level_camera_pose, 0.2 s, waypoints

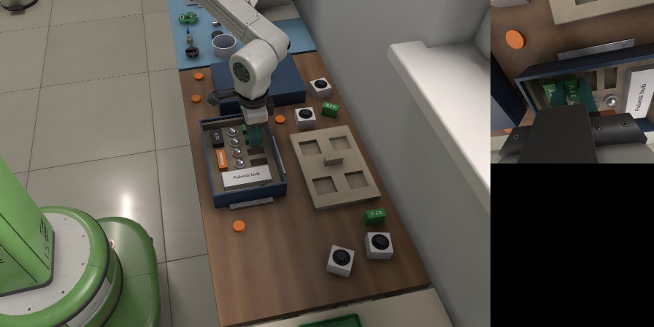R 4 793 710, 0 100 0, 20 0 -98, 24. Base. Camera 832, -2 78 62, 100 2 0
R501698428500600500520500402024 B500500500

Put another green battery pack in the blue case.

R501695428501600500520500402024
